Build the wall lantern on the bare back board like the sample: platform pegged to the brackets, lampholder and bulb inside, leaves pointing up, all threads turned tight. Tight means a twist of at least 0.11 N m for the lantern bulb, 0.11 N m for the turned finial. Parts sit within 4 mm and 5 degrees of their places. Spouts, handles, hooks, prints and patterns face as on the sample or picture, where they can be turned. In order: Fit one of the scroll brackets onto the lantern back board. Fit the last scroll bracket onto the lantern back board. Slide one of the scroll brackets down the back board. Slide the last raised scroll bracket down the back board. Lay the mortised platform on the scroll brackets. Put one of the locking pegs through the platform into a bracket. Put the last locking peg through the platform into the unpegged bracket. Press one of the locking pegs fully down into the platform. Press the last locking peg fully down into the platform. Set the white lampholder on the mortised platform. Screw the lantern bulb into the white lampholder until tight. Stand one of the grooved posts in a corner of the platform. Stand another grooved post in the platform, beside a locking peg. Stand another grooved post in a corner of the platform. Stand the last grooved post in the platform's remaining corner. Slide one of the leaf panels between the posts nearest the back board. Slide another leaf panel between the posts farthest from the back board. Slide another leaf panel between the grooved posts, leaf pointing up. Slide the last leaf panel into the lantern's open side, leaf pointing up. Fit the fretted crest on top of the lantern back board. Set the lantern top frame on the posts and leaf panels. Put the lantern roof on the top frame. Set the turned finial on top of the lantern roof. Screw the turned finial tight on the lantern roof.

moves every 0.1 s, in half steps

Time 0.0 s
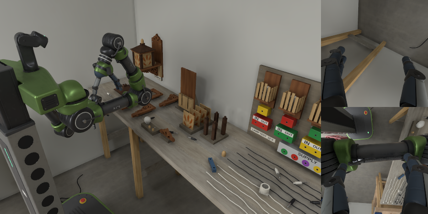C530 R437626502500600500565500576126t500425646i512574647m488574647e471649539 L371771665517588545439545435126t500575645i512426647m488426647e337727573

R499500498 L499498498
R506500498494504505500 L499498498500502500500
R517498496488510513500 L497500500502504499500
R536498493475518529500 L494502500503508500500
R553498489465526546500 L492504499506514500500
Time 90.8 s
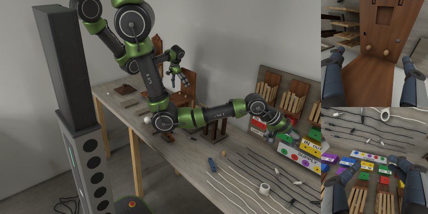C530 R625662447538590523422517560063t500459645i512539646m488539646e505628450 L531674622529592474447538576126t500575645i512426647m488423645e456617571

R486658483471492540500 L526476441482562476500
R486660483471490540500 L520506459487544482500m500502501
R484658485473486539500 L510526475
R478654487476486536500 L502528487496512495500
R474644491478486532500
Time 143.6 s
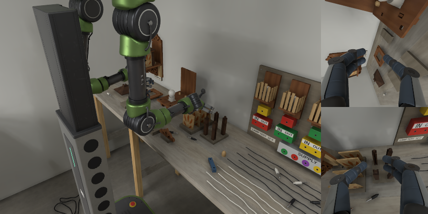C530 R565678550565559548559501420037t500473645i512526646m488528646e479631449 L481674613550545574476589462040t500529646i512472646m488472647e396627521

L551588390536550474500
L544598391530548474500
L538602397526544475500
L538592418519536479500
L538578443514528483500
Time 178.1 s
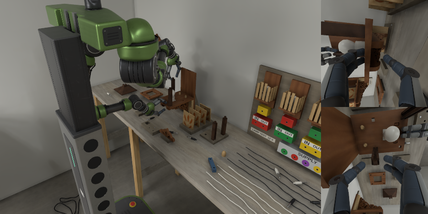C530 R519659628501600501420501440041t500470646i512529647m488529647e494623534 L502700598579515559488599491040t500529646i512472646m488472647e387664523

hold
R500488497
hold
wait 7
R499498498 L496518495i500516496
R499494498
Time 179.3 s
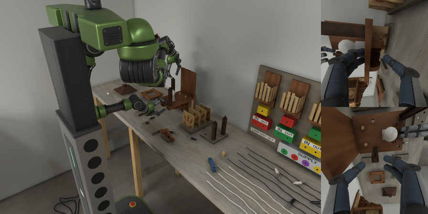C530 R519656628501600500420501440041t500470646i512529647m488529647e494622534 L502700598579514559488599491040t500529646i512472646m488472647e387664523

R499488498e500492500 Le503492500
R500482497e500484500 Le503484500
R500476497e500476500 Le504476502
R500470497e502470499 Le507470502
R500464497e500464500 Le507466502
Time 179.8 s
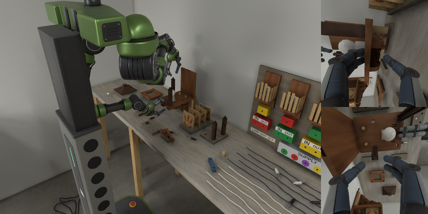C530 R518652628501600500420501440041t500470646i512529647m488529647e493619534 L502700598579514559489599491040t500529646i512472646m488472647e387661523

R502456499e500458500 Le508460503
R502452499e500452500 L495520497e510456505
R502446499e500446500 Lm500516495e512452505
R502444499e500444500 Le514450507
R502440499e500442500 Le515448508
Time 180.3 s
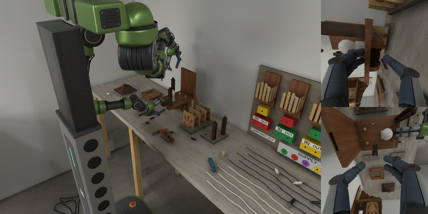C530 R518643628501600500420501440041t500470646i512529647m488529647e494610534 L502700598579514559489599491040t500529646i512472646m488472646e388653524

R502440499e500442500 Le516448510
R500438497e500440500 Le516448510
R499438498e500440500 Lm500517496e519448510
R499438498e500440500 Le520448512
R500440500e500440500 L496518495e520448512
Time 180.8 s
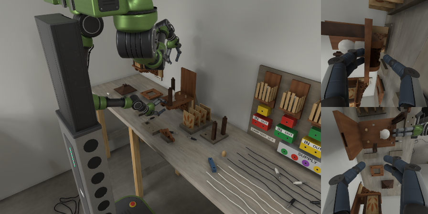C530 R518631628501600500420501440041t500470646i512529647m488529647e494598534 L502700598580514559489599492040t500529646i512471646m488471646e391643525

R502442499e500442500 Le522450513
R502446499e502444499 Le522450513
R502450499e502446499 Le525452513
R502456499e502452499 L495516497e522456513
R502460499e500458500 Li500517496m500518496e520462512
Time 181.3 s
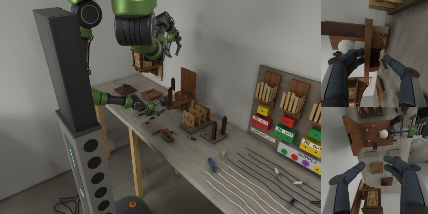C530 R518621628501600500420501440041t500470646i512529647m488529647e493587534 L502700598579514559489599491040t500529646i512471646m488471646e395634528

R502466499e500466500 Le516470510
R502472499e500474500
R502480499e500480500
hold
R502492499
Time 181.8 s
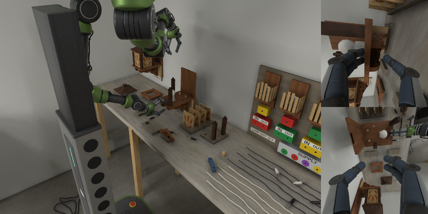C530 R518616628501600500420501440041t500470646i512529647m488529647e494582534 L502700598580514559489599492040t500529646i512471646m488471646e398629529

hold
hold
R502526499501500502500t500505500i500495500m500495500
R502556499504500502500 Li500518496
R503602497507500505500t500505500i500495500m500495500
R503634497508500506500t500505500i500495500m500495500 Lm500519496
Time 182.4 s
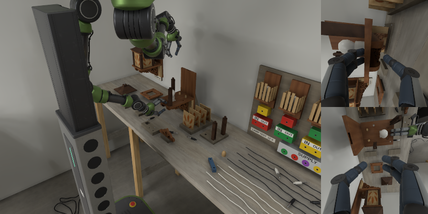C530 R518621628500600501420501440034t500474646i512525647m488525647e494585533 L502700598580514559489599492040t500529646i512471646m488471646e398629529

R505656496511500507500t500505500i500495500m500495500
R503660497511500507500t500504499i500497499m500497499
R503640497510500505500t500513496i500490497m500490497
R502610499t500504499i500497499m500497499
R502568499505500503500t500510497i500492498m500492498
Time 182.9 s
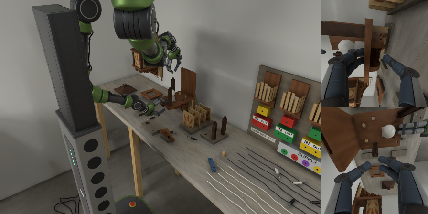C530 R519650628496600507420501441014t500485643i512516645m488516645e494592528 L502700598579514559489599492040t500529646i512472647m488472647e398629529

Rt500494502i500503502m500503502
R502514499 Lm500519495
hold
Rt500497501
Ri500501500
hold
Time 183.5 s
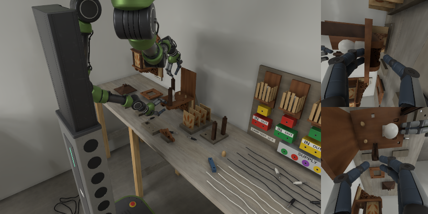C530 R519655628495600509420501441022t500480645i512519647m488519647e495593527 L502700598579514559489599492040t500529646i512472647m488472647e398629529

hold
Li500519496
R503500500
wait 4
R500512500500502500500
R500522500
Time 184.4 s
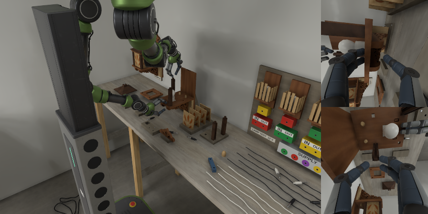C530 R519656628495600509419502441022t500480645i512519647m488519647e495592528 L502700598580514559489599492040t500529646i512472647m488472647e398629529

R499532498 Li500519495m500519494
R500532497
R500524497
R502514499 Li500518495
hold
